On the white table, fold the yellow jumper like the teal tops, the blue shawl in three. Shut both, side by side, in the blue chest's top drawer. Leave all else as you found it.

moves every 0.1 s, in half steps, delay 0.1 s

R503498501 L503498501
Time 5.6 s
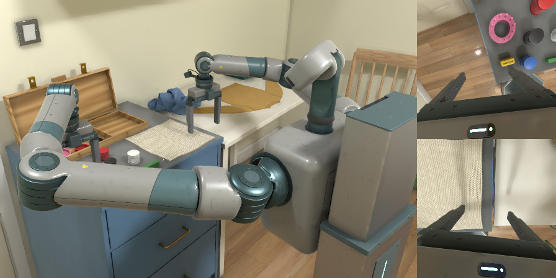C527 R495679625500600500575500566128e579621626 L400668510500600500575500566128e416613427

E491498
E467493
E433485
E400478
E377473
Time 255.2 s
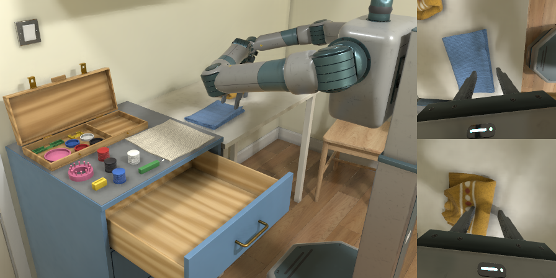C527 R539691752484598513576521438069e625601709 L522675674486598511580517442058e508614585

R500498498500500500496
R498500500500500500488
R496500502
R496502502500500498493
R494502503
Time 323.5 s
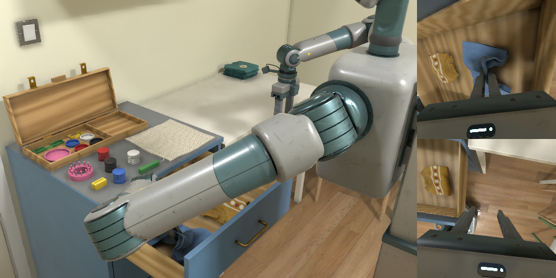C527 R569666606500600499562501578066e650579624 L475716505527591533447542427010e456624403

L496510488493500508500
L496510488493500508500
L494510489492500506500
L494512489492500506500
L494512489492500506500
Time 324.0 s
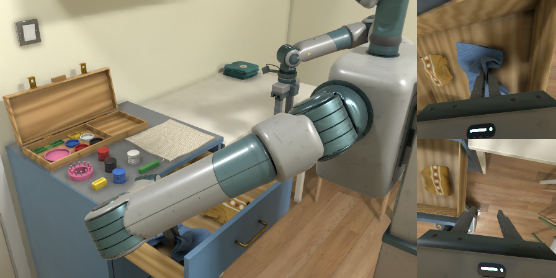C527 R569666606500600499562501578066e650579624 L473719503522593528445535425010e456625405

L496512488494500505500
L495508491494500505500
L497506492
hold
hold
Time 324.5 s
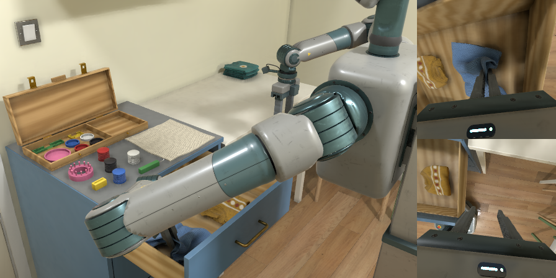C527 R569666606500600499562501578066e650579624 L472721501520595525444531424010e456625406

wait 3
L496500501500500503500
L492500503
L488500504500500503500
L487498506500500503500
L487500506501500504500
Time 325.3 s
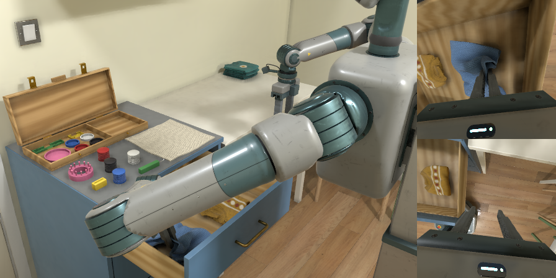C527 R569666606500600499562501578066e650579624 L470721502519595525443531424010e456625406

L487500506
L488500504
L488500504498500504500
L487500506499500506500
L487500506
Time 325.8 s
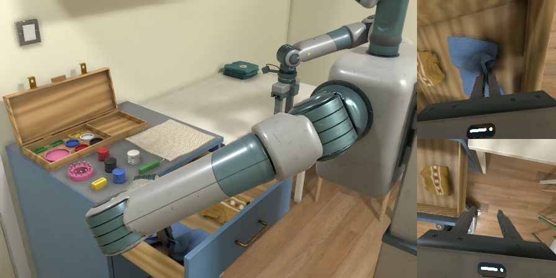C527 R569666606500600499562501578066e650579624 L468722504516595525442530424010e456625408

L487498503501498504500
L488498504
L488500504
L492500503500500503500
hold
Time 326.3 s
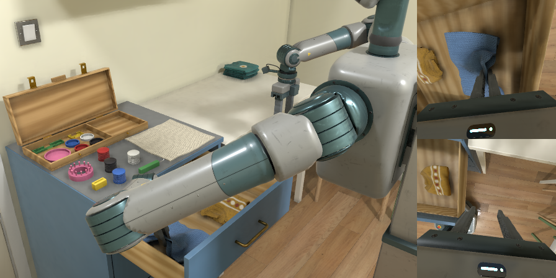C527 R569666606500600499562501578066e650579624 L465722505514596526443529424010e456625409

L499498498
hold
hold
hold
L502498499498500501505
L500500497
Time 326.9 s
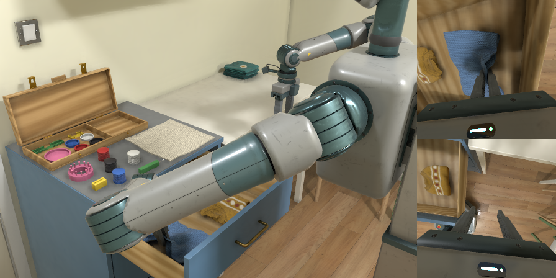C527 R569666606500600499562501578066e650579624 L464722505514596526442529424011e455625409

L499500496495500504510
L497502492492500506506
L495502494491498507507
L494502492491498507500
L494502492489498509508
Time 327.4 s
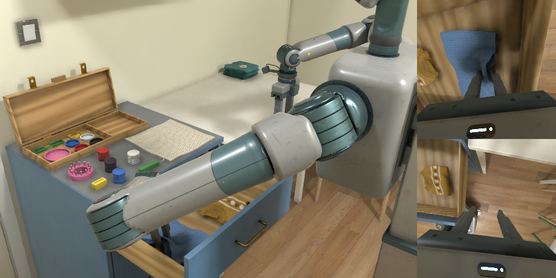C527 R569666606500600499562501578066e650579624 L464723504510597520442522422028e455625411

L494500489489500509500
L494500489489500509509
L494500489489500509500
L494500489489500509508
L494498489489500509500
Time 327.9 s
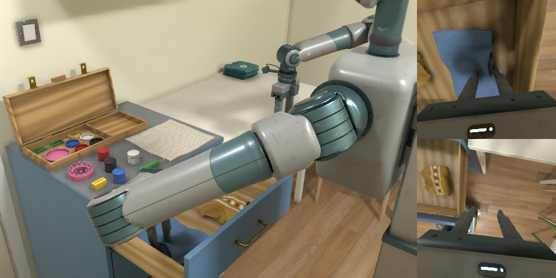C527 R569666606500600499562501578066e650579624 L462723502503599512441512420053e454625415

L494498489489500509504
L495498491491500507500
L497498492494500505500
L499498496497500502500
hold
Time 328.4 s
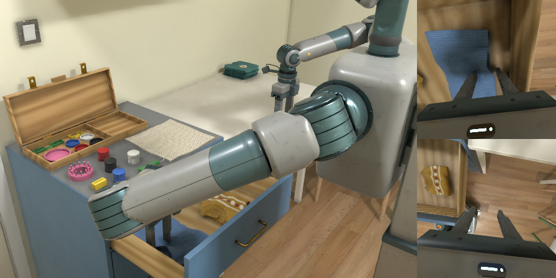C527 R569666606500600499562501578066e650579624 L461723500498600506441504420057e454624417

hold
L502488499
L502472499
L502452499
L503440500
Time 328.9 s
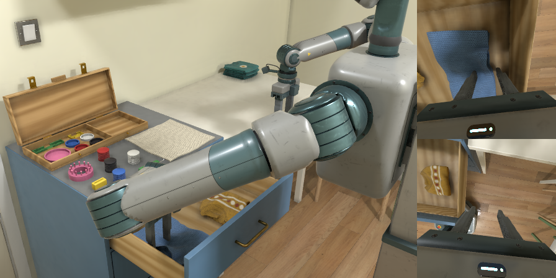C527 R569666606500600499562501578066e650579624 L461719500498600506441504420057e453622417

L506432501
L507430502502500499500
L510430503503500498500e488464492
L512432503505500496500
L515432503
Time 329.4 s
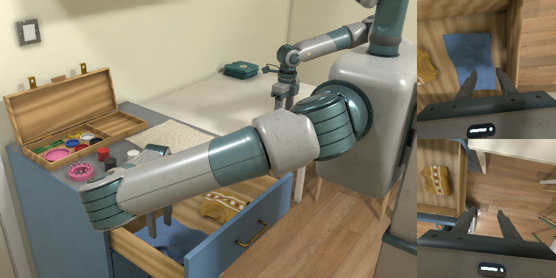C527 R569666606500600499562501578066e650579624 L463704501499600508441506420057e451615414

L519432505503500498500
L521430507505500496500
L522434505
L519444505503500498500
L517458505503502498500
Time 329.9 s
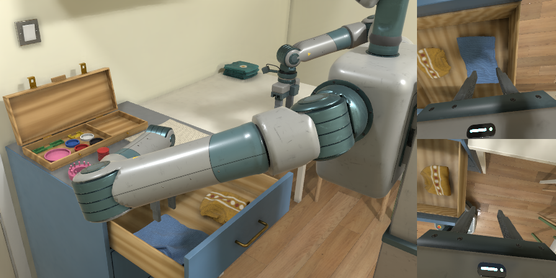C527 R569666606500600499562501578066e650579624 L467689502501599511441509420057e449609413

L510476503
L504488499
hold
hold
hold
L503502500499492498503
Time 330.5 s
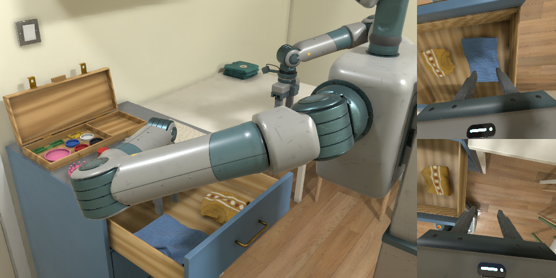C527 R569666606500600499562501578066e650579624 L468686503502599512440510420057e449608413

L502504503499484498507
L505508506497476500500
L505512506497470500505
L508516507496464498500
L506518508496462498505
